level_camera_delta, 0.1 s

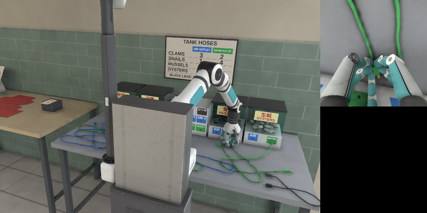R 451 740 1391, 0 100 0, -54 0 84, 17, tips 0 -16 143, 13 -4 141, 12 12 144, -13 9 142, -10 -4 140. Base. Camera 751, 1 34 94, 100 -2 0

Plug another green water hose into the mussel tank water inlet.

R500500500500500500485t500507497i490503495m489489492r511494494l506503496 B500500500
